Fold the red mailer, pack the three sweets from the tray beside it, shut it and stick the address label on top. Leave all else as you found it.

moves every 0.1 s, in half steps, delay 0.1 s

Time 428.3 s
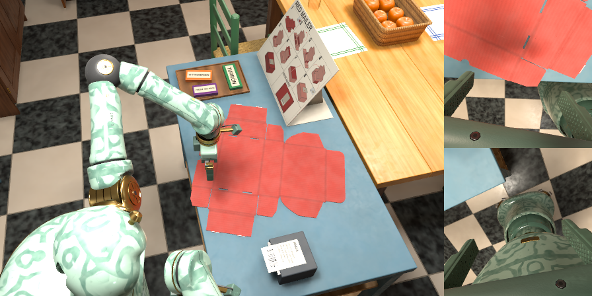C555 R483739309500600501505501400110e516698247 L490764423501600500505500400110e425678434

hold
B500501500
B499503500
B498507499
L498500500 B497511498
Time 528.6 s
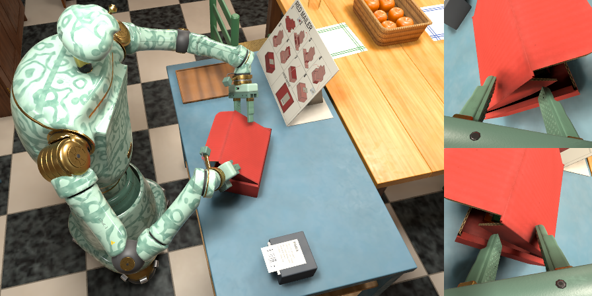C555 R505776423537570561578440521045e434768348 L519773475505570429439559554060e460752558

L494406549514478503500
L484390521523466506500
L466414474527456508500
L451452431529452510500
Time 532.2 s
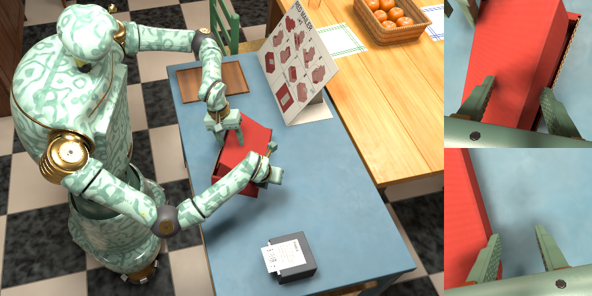C555 R539787421533588534592478467044e460755368 L508773446529593479407533518060e482734529

L494524500
L490524503
L490522503
L492518503
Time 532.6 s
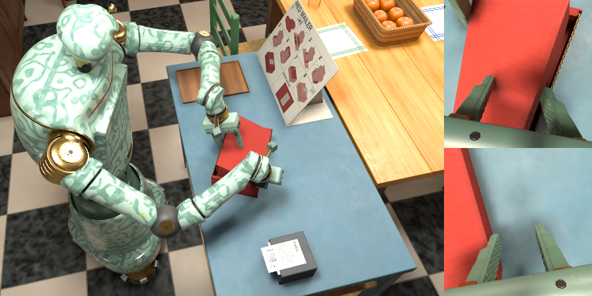C555 R539787421533588534592478467044e460755368 L507777446531593479408534518062e481737530

L494510500
hold
hold
L498502500
R498500500500500500485 L496502500500500506528
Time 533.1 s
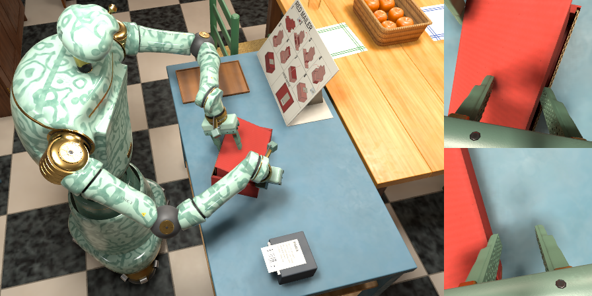C555 R539787421533588534592478467044e460755368 L506778446531593479408535518062e481737530

L488504503505504520500
L480504505508506533500
L480506503506504526500
R500492494 L486516503
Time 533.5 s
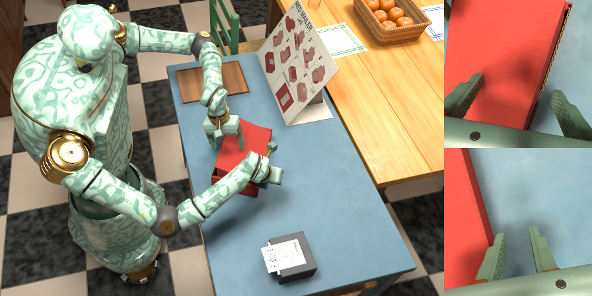C555 R539787421533588534592478467029e460755368 L504779447516597482404519522090e482735528

R498466468 L490524501
R495440438500498496500 L492528501
R493432410501492488500 L494526500
R488438395500486478500 L496522500
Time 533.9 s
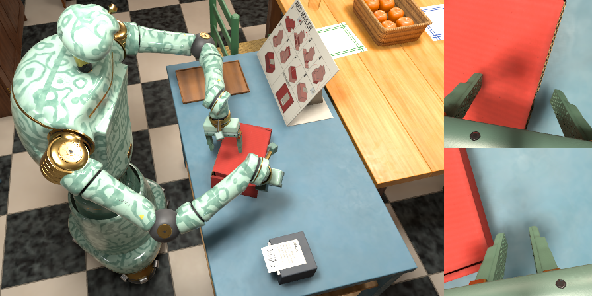C555 R538779412535587534592476468029e457752359 L503784447514597482404518522090e481738528

R482456387501476466500e434516417 L496518500
R477476383503468454500e412534420 L498514500
R475486382502464446500e398538427
R473490382502462442500e397534441
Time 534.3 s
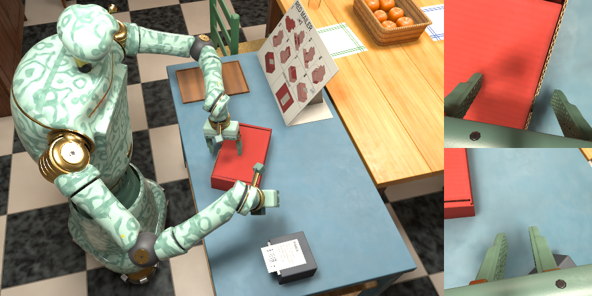C555 R534771387550575543586451485029e440757342 L503786447515597482404518522090e480740529

R473494382502462442500e407530459 L498494500
R471498382500464440500e424528478 L498476500
R471512384502464440500e450530500 L504446502
R472528390502462442500e483526513 L512426503500500504500
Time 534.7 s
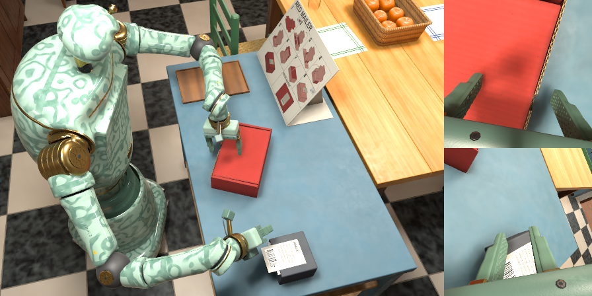C555 R527770362563550560558419506029e423763337 L503783447514597482404518522090e482736529

R479542403502464446500 L538438505503502508500
R486546423500470450500 L565460507503502514500
R501542466501478462500 L579476510503502516500
R518532505500486476500 L581484512503502514500
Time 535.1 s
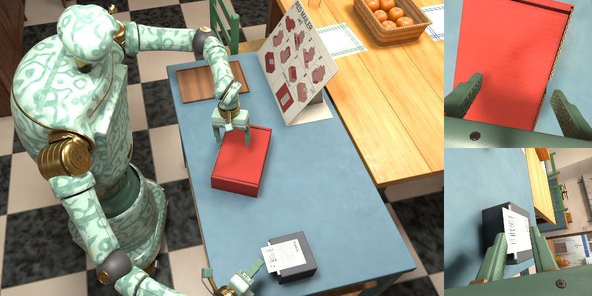C555 R523779343560525576521403516029e431763341 L513771448506599484403510523090e484728524

R517518517499492488500 L577490512503502512500
L567492511503502510500
L539494507502500506500
L512496503
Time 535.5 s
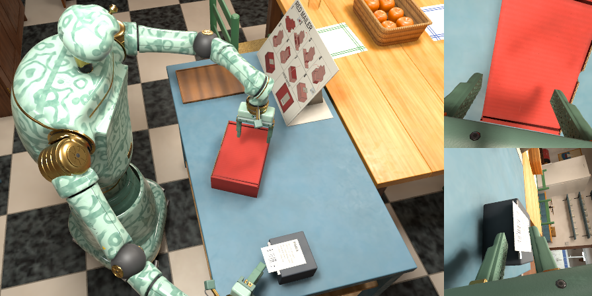C555 R526782345558520579512402517029e435762343 L528769450496599486403499525090e486725515

hold
hold
R500500500
hold
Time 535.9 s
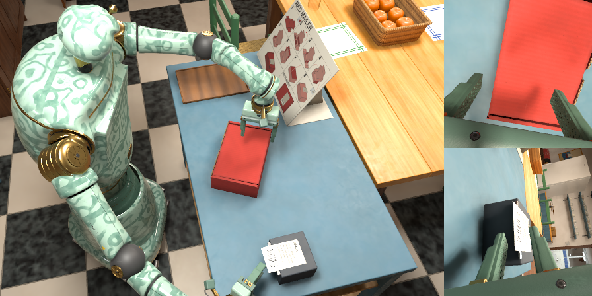C555 R526782345558521579512402517029e435762343 L528769450496599486403499525090e486725515

R505500510
R516506527
R525508536
R523508536
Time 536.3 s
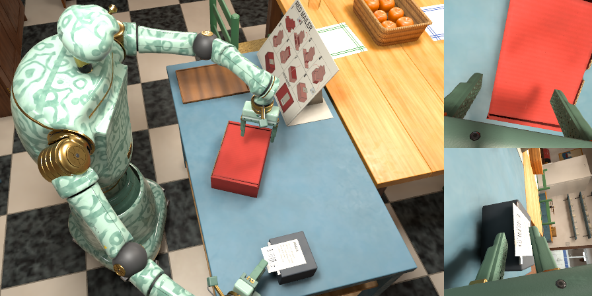C555 R529783350558521579512402517029e438763345 L528769450496599486403500525090e486725515

R516506525
R507502512
hold
hold
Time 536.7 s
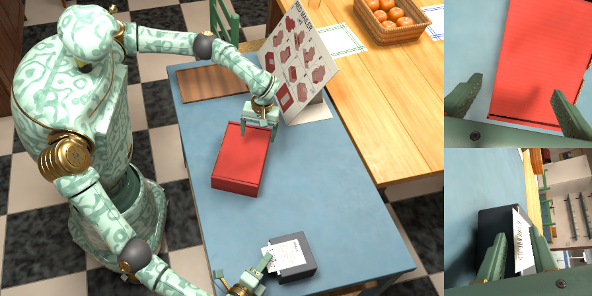C555 R532784353558521579512402517029e439764347 L528769450496599486403500525090e486725515

hold
R498498500500500500470
hold
hold
hold
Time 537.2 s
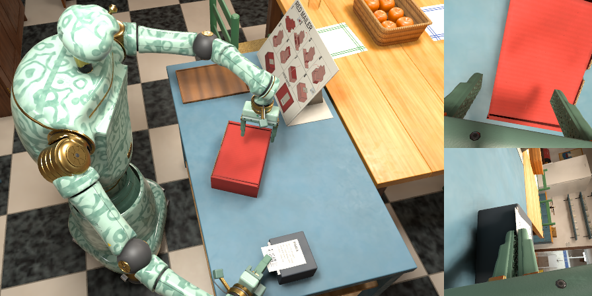C555 R532784353558520579512402516001e439764347 L528769451496599486403500525090e486725515

hold
R500504500
R500502500
R500498500
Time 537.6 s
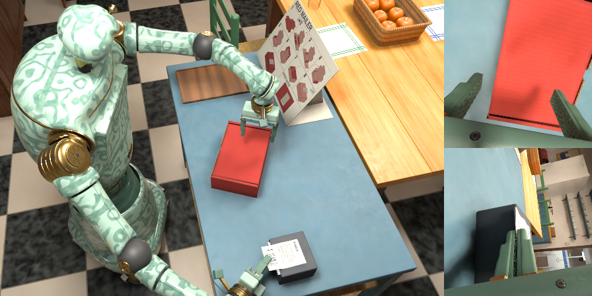C555 R532784353558519579512402515000e439763347 L528769451496599486403500525090e486725515

R498490500
R498476500
R500472500
R498484500
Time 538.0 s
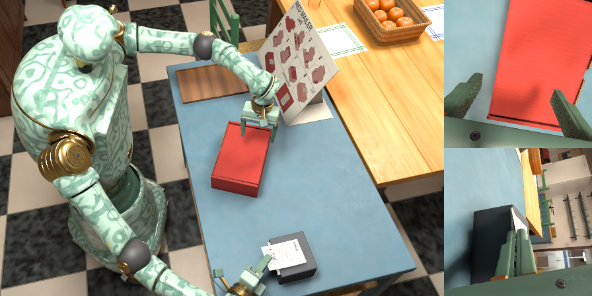C555 R532780353558521579512402517000e438764346 L528769450496599486403500525090e486725515

hold
hold
hold
hold
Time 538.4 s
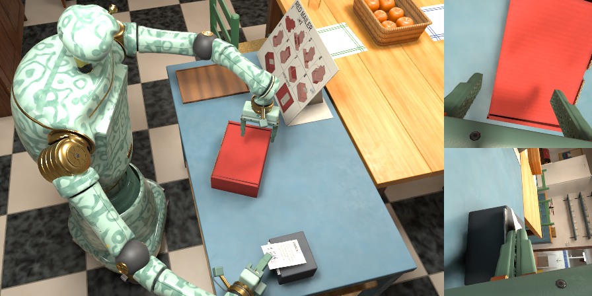C555 R532779353558521579512402517000e438764346 L528769450496599486403500525090e486725515

Re495492490
R500498500e493488482
R498484500500502500500e489494485 L499500492500500498460
R497450512 L502500474500500498460
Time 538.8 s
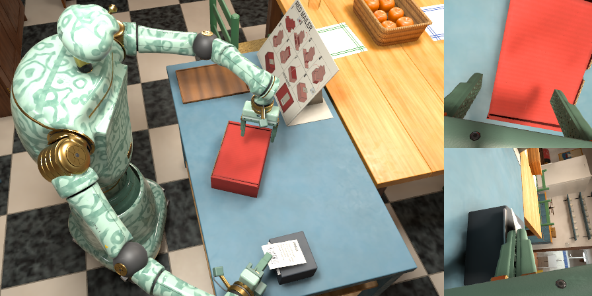C555 R532778353558521579512402516000e436762344 L528769450496599486403500525079e486725514

R493428535500506504500 L503498466500500500460
R484440577502514506500 L500498478500500500460
R476464612505518508500 L498498494500500500461
R474484630507520510500
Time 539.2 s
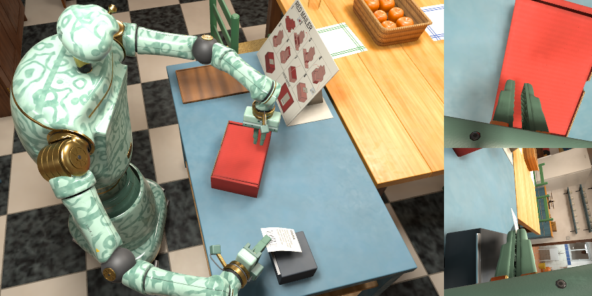C555 R529766368564523573518403514000e425769343 L529769445496599487403500525000e485724509

R472496632507520510500
R470500631507520508500 L500500500
R468500633507520508500
R464502633507520508500
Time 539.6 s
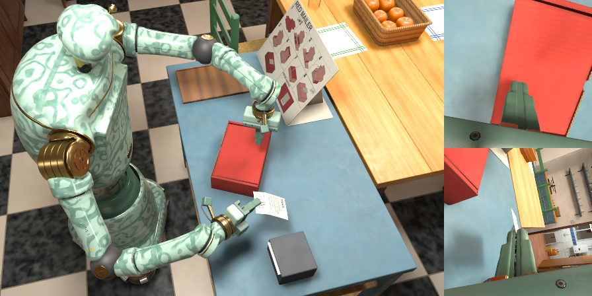C555 R523766397574524563527404506000e416777349 L529769445496599486403500525000e485724509

R460506631507520508500e483560598
R455508630505520508500e478566630
R453510624505518508500e470554643
R452508614505518508500e460538643
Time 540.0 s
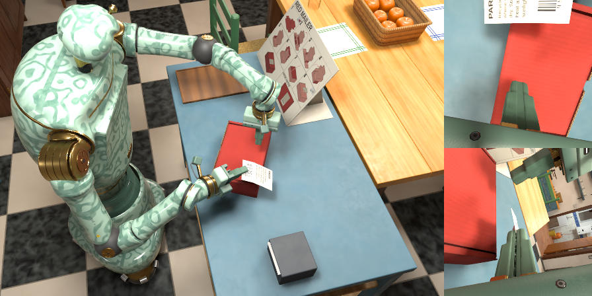C555 R514768425581526553532405497000e411790375 L529769445496599486403500525000e486724509

R455508602503516508500e456522636
R464508585502512506500e458508613
R474506562502510504500e466502581
R486502531e483500539
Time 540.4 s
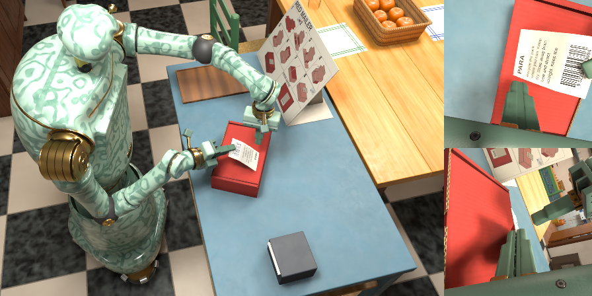C555 R507769443585528545536407491000e403793399 L529769445496599486403500525000e486724509

R495500508
hold
hold
R498514500 L491504487
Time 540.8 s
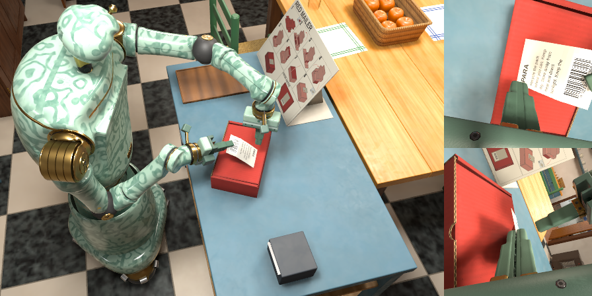C555 R506769444585528545536407490000e402793401 L529769445496599486403500525000e486724509

R494526500 L482510471
R490530501 L477518466
R490528501 L480524471
R490526503 L489532483
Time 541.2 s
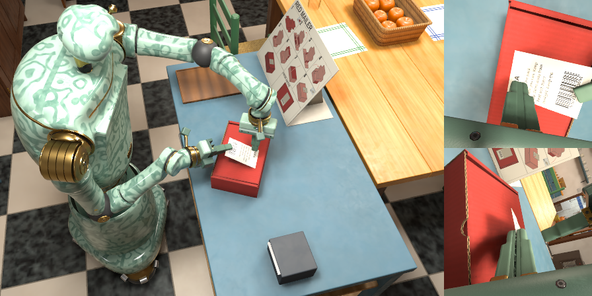C555 R505775445585528545536407490000e398793398 L525773439496599487403500525000e485727506

R492522503 L496536494
R492518501 L500534500
R494514500 L500530502
L498526500
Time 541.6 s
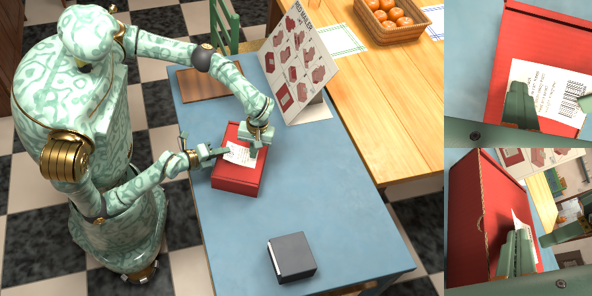C555 R503780445585528545536407490000e396793397 L524780438496599486403499525000e484731505

L500520500
L500516500
L498512500
R498500500
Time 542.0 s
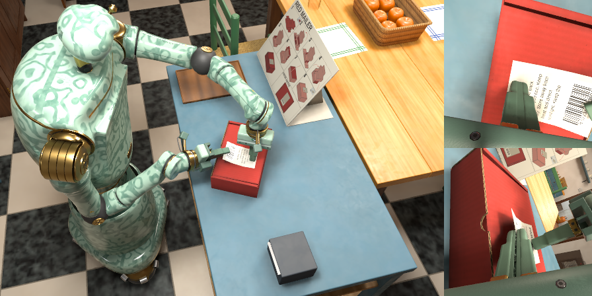C555 R503780445585528545536407491000e396793397 L524783438496599486403500525000e484733505

L498510500
hold
hold
R500498500500500500514
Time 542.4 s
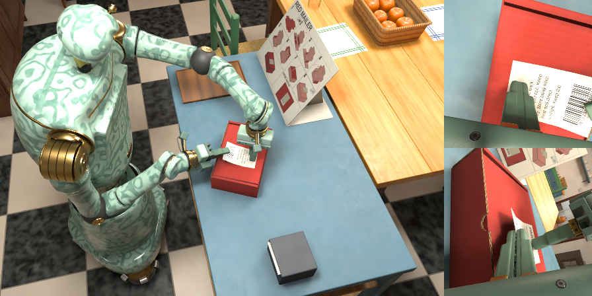C555 R503780445585528545536407491000e395793397 L524783438497599486403500525000e484733505

hold
L498510500500500500500
R500498500
hold
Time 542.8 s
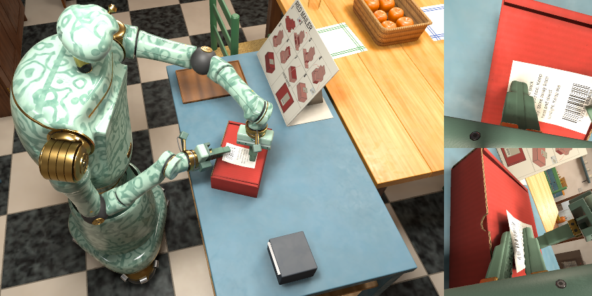C555 R503780445585528544536407491014e395793397 L524783438497599486403501525000e484733505

R500496500
R487494489
R464488469e466498478
R462480443486498505500e479498459 L498504500
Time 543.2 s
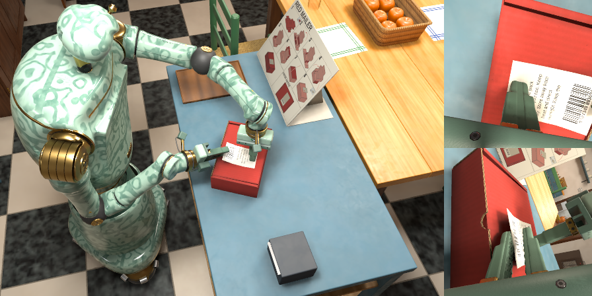C555 R500778442585528544536407491014e392793395 L524783438497599486403501525000e484733505

R482468419465492509500e534500441 L498494500
R505460403455490513500e583498436 L490486503
R518456396459492519500e610488438 L478480506
R524454396470496522500e616476439 L465486509
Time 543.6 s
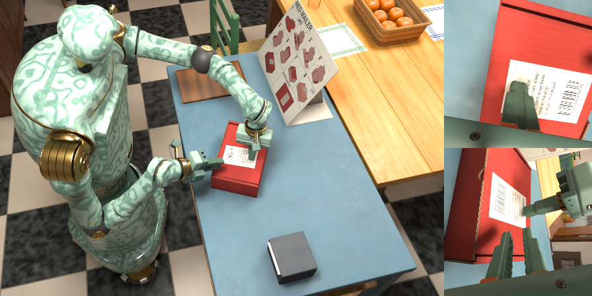C555 R498771423579548539545412518014e405792381 L522781439497599486403500525000e484732508

R523454398480498524500e607464434 L457496511
R519458404488500523500e589456429 L465510509
R516462415490500521500e571452427 L478518504
R512474439493500515500 L490520503
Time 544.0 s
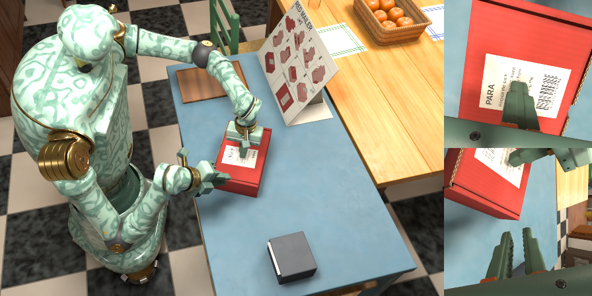C555 R502762403569564533558423528014e424784366 L515783441497599486403501525000e484734513

R506486471 L496516500
L498510500
L498512500
R500502500 L498506500
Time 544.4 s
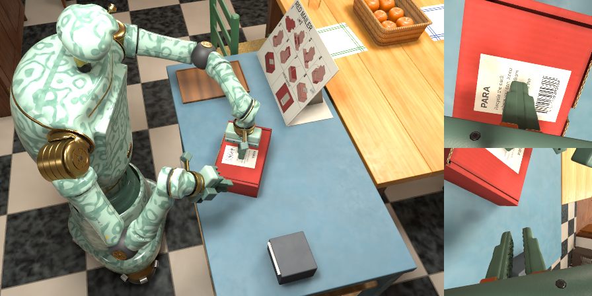C555 R503760399567566533560425529014e426781363 L515784441497599486403501525000e484734513

L498496502
L490486503
L476478506
L465482509
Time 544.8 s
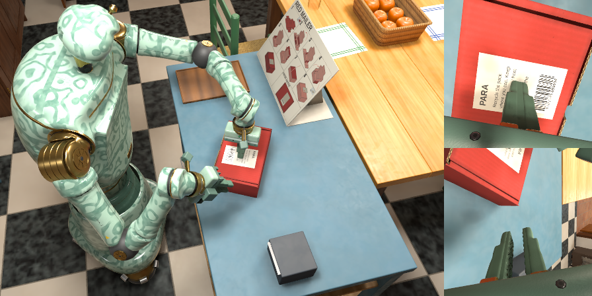C555 R503761399567566533560425529014e426781362 L513781441497599486403500525000e484733515

L459496511
L465508509500500502500
L478516504
L490520501
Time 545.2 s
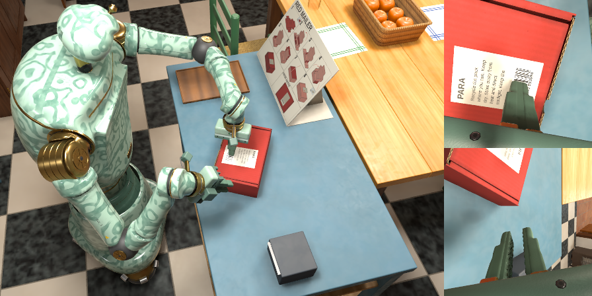C555 R503761399567566533560425529014e426781363 L506782443497599486403500525000e484734519

L498518500
L500512500
L500512500
hold
